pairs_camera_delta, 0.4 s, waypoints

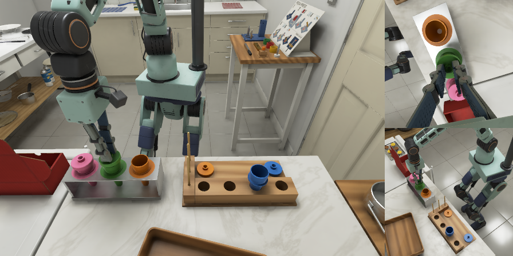R -215 57 534, 2 78 63, -9 63 -78, 17. Camera 533, -2 -77 -63

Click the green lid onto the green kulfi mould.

position x=+0 y=+14 z=+11 rotation rx=-0.1 ry=+0.0 rz=+0.0 grip=-6
